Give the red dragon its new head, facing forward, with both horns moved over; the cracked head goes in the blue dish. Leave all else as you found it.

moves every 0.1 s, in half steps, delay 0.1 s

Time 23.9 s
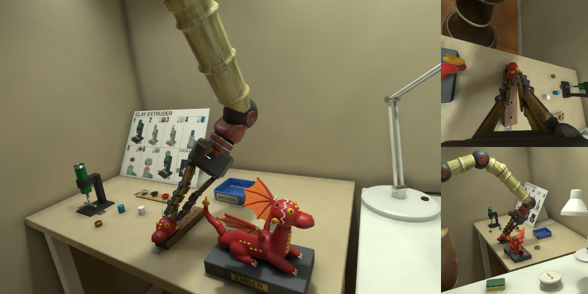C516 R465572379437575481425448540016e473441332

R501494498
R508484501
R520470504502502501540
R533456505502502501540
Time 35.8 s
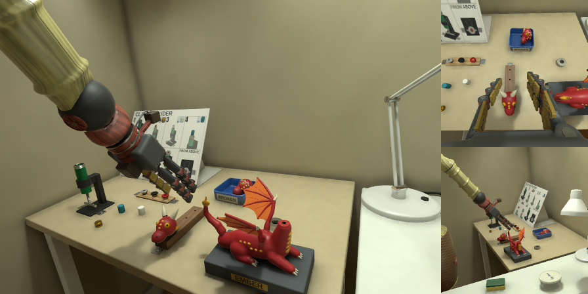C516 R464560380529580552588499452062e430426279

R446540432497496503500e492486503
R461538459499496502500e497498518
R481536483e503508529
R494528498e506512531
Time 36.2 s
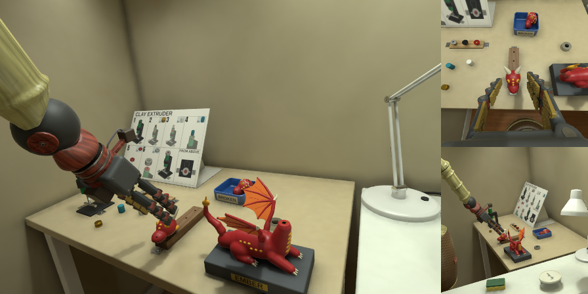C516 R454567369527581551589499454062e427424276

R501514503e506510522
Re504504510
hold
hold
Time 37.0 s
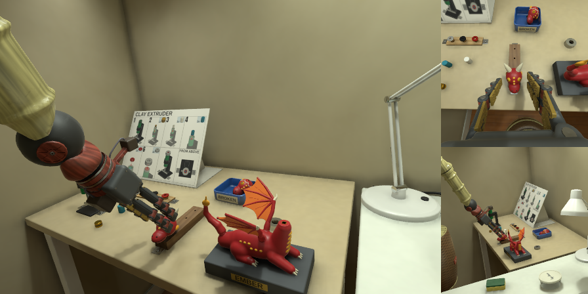C516 R454571371527582551588500453062e427425280

R511540524502500501460e510528554
R511534520502500501460
R508520512500500500460
R502506505
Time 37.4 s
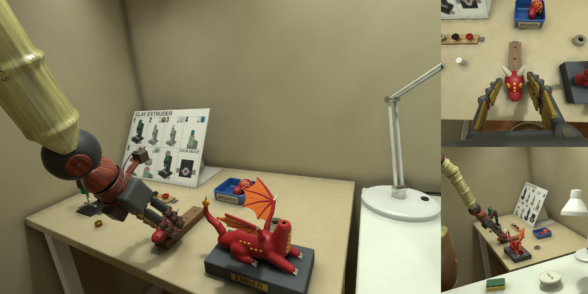C516 R457579376526582550588500453061e430430289

R501500498500500500460
R499498497502500501460
R499498497502500501490
R499498497500500500490
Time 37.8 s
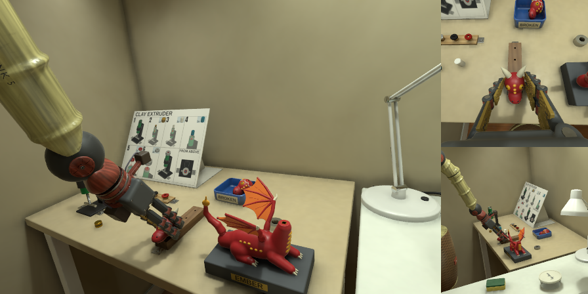C516 R457579376526582551588501453050e430432290

R499498497500500500490
hold
hold
hold
hold
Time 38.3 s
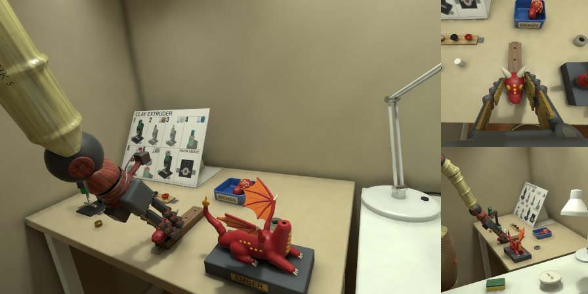C516 R457579376527582551588500453049e430432290

hold
R499482497
R500464496
R505434493497494503500
R514416488494488504500
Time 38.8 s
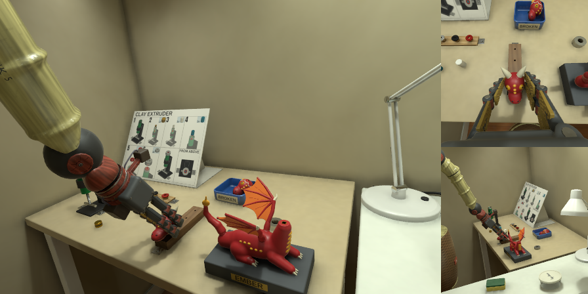C516 R457577376527582551588500453049e430429290

R526406485491478507500
R534412477486470512500
R541414476486464513500
R547416472488462512500
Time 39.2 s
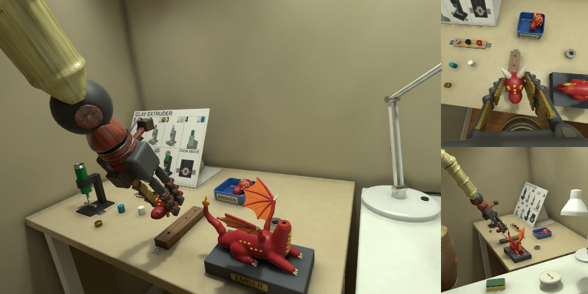C516 R461561373516586549594502466049e432417280

R551418467490460513500
R555422463491460511500
R559424462493460512500
R565430460495460511500
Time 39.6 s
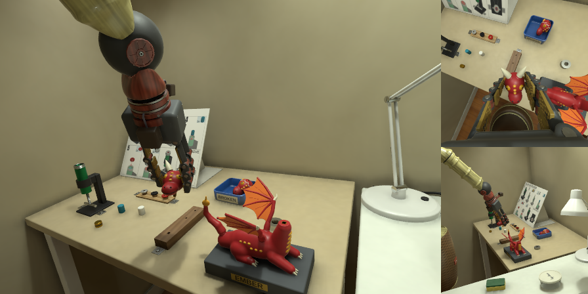C516 R470545367495590544599510492049e436412270

R571434456500460511500
R576440454502460510500
R579448451502460510500
R583458448503458508500
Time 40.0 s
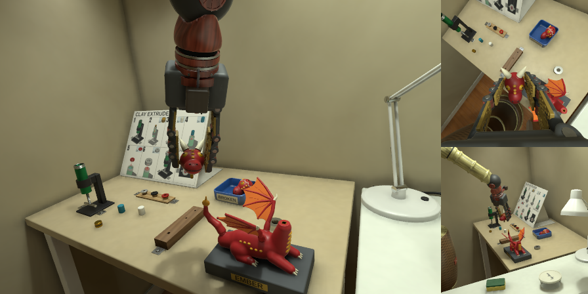C516 R483532359477589539597517519049e442410268

R587470448507458505500
R590482447509458504500
R587496448512460503500
R587508450513460501500
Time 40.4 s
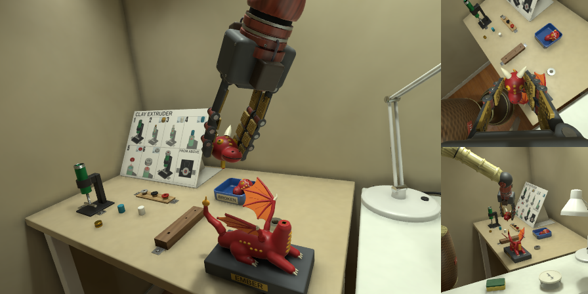C516 R500527349462586534587520546049e455413271

R583524453513462499500
R579534457514462497500
R572548463516462494500
R568554468517462492500
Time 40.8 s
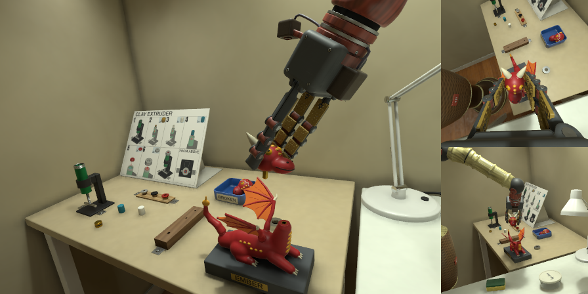C516 R517531340453583531571515569049e471420274

R558560477517466492500
R548558484515472491500
R532550492510482491500
R518536499505490493500
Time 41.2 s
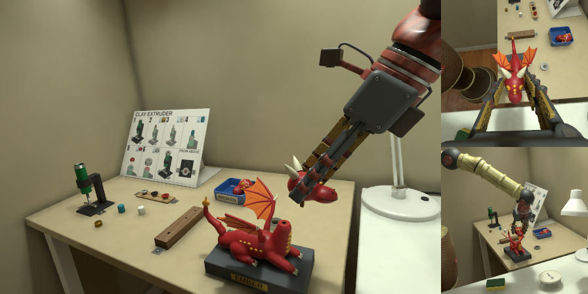C516 R529543335450582528552503585049e484431276

R506516501
R502502501
hold
hold
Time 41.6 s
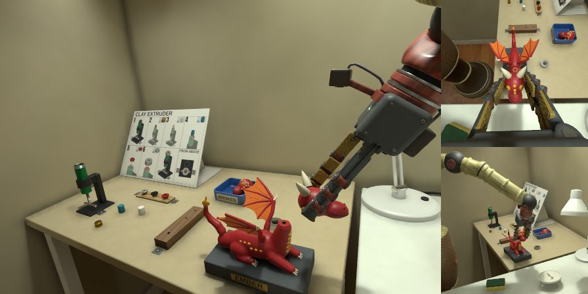C516 R532548335451583528549500587049e486435277

hold
hold
R497496501
hold
hold
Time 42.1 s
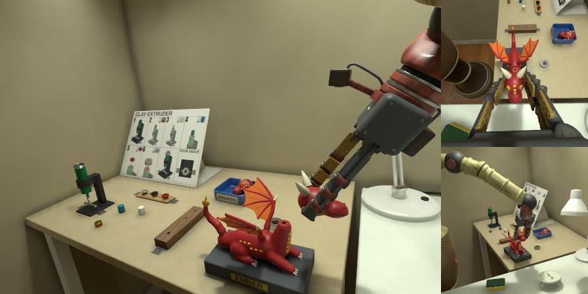C516 R532548336451583528549500587049e486435277

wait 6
R484498506
R470500515501500498500
R453502524500500496500
R450502526499502493500
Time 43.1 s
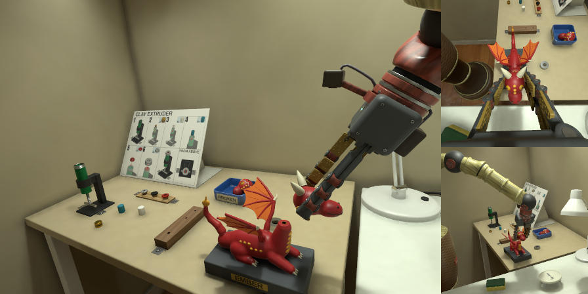C516 R530548337451583528549500587049e485434278

R461506520
R476512510
hold
R498502499
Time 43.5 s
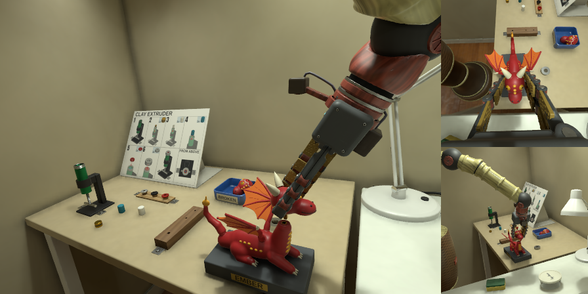C516 R522550341454585527549499587049e480432279

R501496498
hold
hold
hold
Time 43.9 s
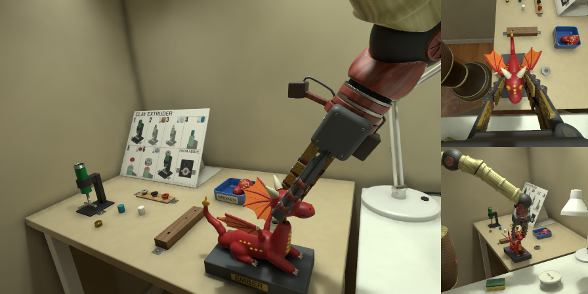C516 R522551342454584527549499587049e480432279

hold
R499498497
R498500499500498500500
R496502498
R496504498
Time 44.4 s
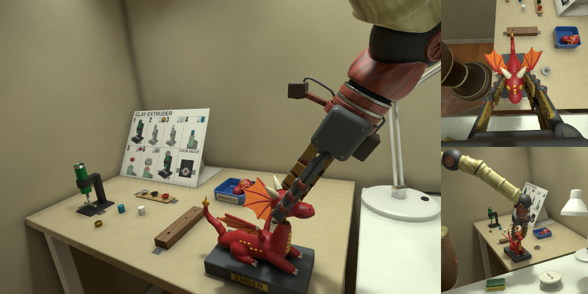C516 R522551342454584527549499587049e480432279

R499504497
R499504497
R499504497
R499508497
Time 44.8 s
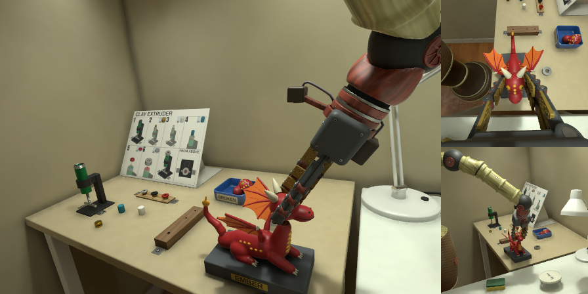C516 R521553342454584527549499587049e480433280

R499508497
R499508497
R499504497
R498502499
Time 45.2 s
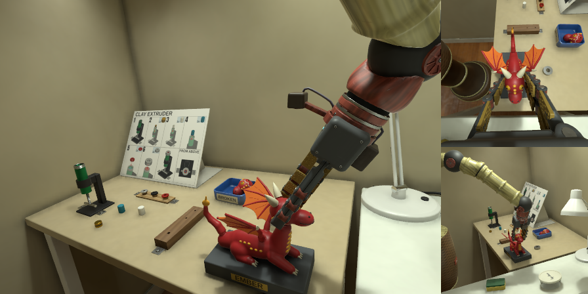C516 R521555342453584527549499587049e481434280

R498500499
R499500497
R499502497
R499504497
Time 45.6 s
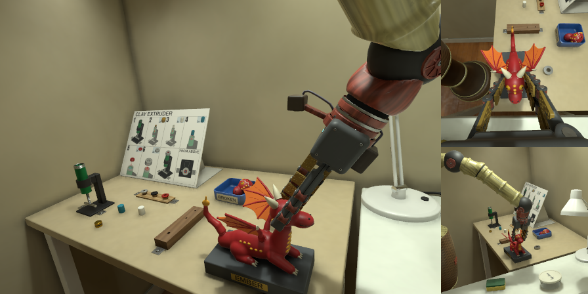C516 R521556342454584527549499587049e481435280

R499496497
hold
hold
hold
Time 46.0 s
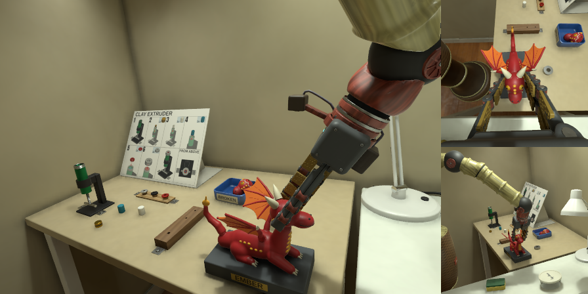C516 R522556342453584527549499587049e481434280

hold
hold
R498498499500500500513
hold
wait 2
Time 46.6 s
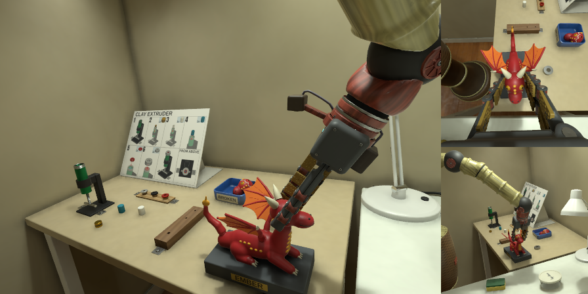C516 R521556342454584527549499587052e481434280

hold
hold
R502492496
R508480492
R519462486500500500533
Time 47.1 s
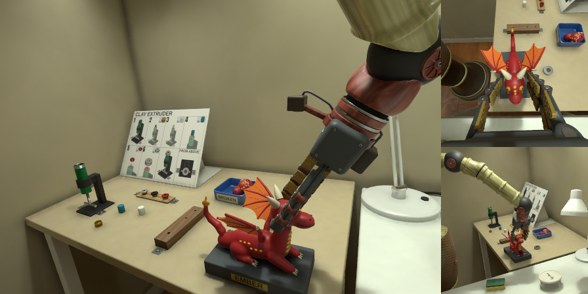C516 R521556342454584527549499587062e481434280

R533434479
R545414471
R550406469
R545412471500500500500
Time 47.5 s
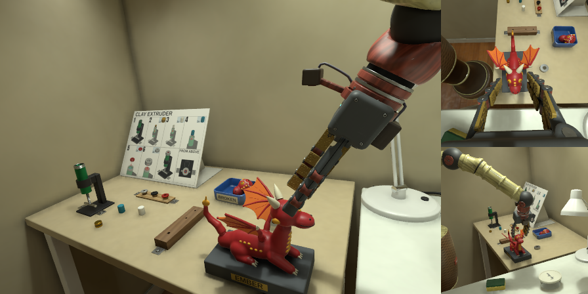C516 R527545338454584527549499587062e482430277

R533434479
R521456485
R509480493
hold
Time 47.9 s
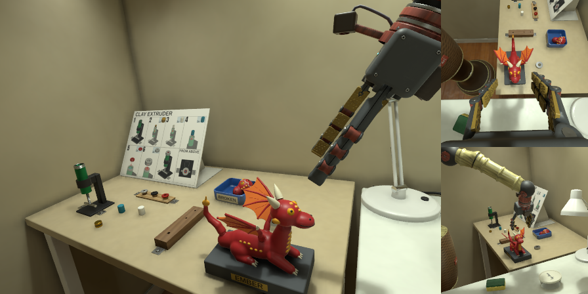C516 R535531334454585527549499587087e483425274

R498496499
R496496498
hold
hold
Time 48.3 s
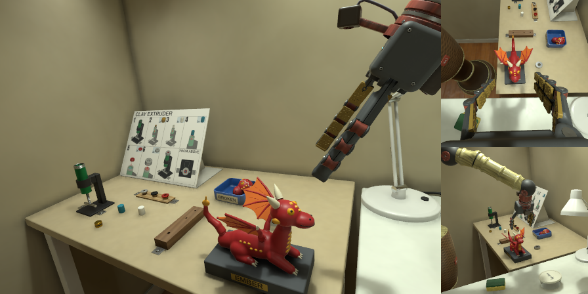C516 R535530334454584527549499587095e483425274

hold
hold
hold
hold
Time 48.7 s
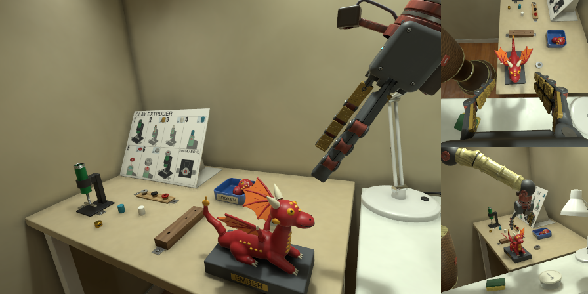C516 R535530334454584527549499587095e483425274

hold
hold
hold
hold
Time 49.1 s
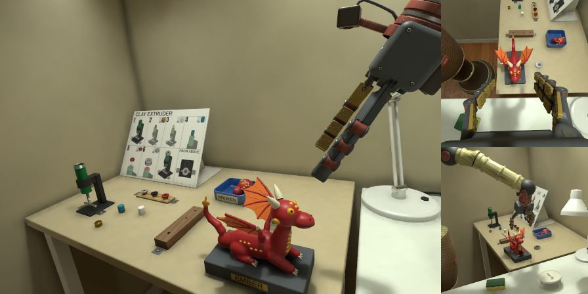C516 R535530334454584527549499587095e483425274

done
